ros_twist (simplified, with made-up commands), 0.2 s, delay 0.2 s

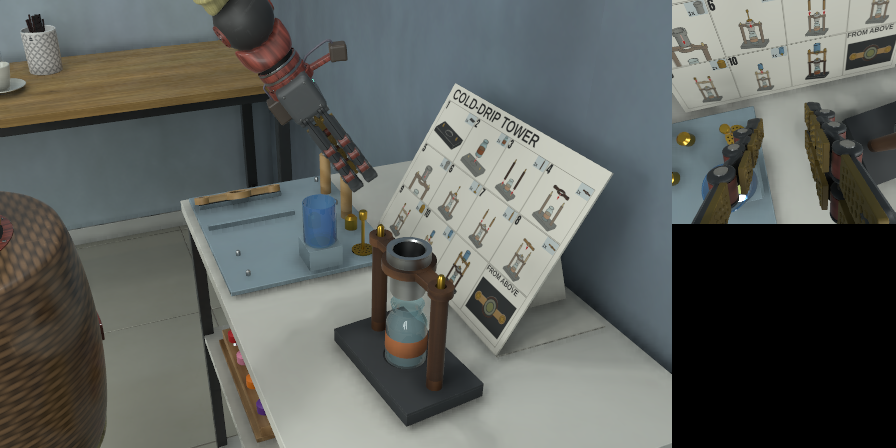R 606 -61 216, 51 -20 -84, -34 -94 1, 37. Base. Camera 83 -908 664, 44 76 -48, 86 -51 -2

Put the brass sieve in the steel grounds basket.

twist: {linear: {x: 0.069, y: 0.128, z: -0.112}, angular: {x: 0.00, y: 0.01, z: 0.35}}
gripper: {position: 0.037}
cmd_vel: {linear: {x: 0.000, y: 0.000}, angular: {z: 0.00}}
